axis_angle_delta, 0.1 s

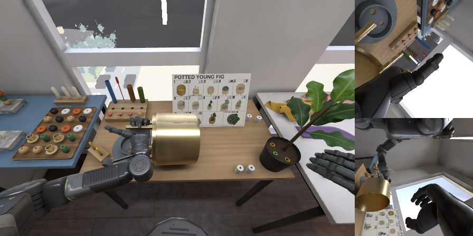R 267 -350 313, 75 51 -42, -15 75 64, 39, tips 14 20 124, 21 74 125, 4 74 126, -12 74 121, -28 76 109. L 481 193 281, 76 10 65, -60 -30 74, 0, tips 112 -48 60, 21 -42 64, 5 -40 64, -2 -28 57, -25 -39 71. Base. Head 3 46. Camera 82 4 685, 67 4 -74, 5 -100 0

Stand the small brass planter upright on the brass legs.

right position: 0.0 -0.1 0.0; rotation: 0.97 -0.07 -0.22 0.1; gripper: 4.0; thumb: 0.0 0.0 0.0; index: -0.1 0.0 0.0; ring: 0.0 0.0 0.0; little: 0.0 -0.1 0.0
left position: 0.2 -0.7 -0.6; rotation: -0.99 0.13 0.00 2.5; thumb: 0.0 -0.1 0.1; index: -0.1 0.0 -0.1; middle: 0.0 0.0 0.0; ring: 0.0 0.0 0.0; little: 0.0 0.0 0.0
base: 0.0 0.0 0.0
